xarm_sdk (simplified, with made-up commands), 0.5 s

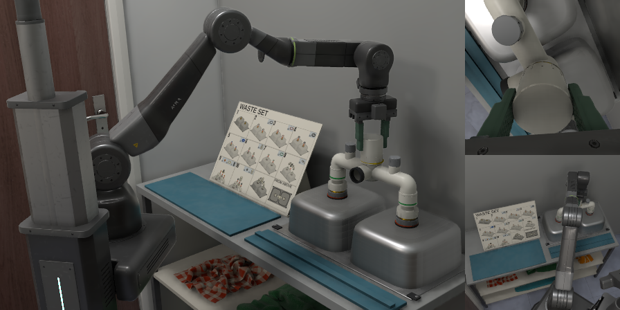R 312 -630 290, 0 0 -100, 45 -90 0, 55. Base. Camera -1185 -648 781, 91 24 -33, 24 -97 -5
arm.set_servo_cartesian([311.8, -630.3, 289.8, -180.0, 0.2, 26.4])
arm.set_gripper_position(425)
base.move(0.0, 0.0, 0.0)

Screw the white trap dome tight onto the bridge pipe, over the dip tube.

arm.set_servo_cartesian([311.5, -629.9, 289.8, -179.8, -0.2, -1.6])
arm.set_gripper_position(321)
